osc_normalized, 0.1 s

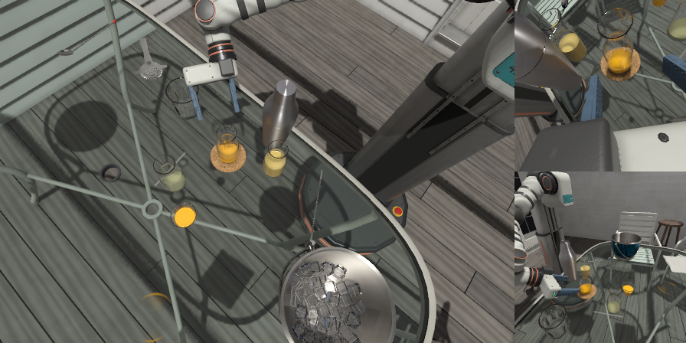R 338 -445 106, 41 70 -59, 86 -51 -1, 84. Camera 633 -145 691, -32 -22 -92, -67 74 6

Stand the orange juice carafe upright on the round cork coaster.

done
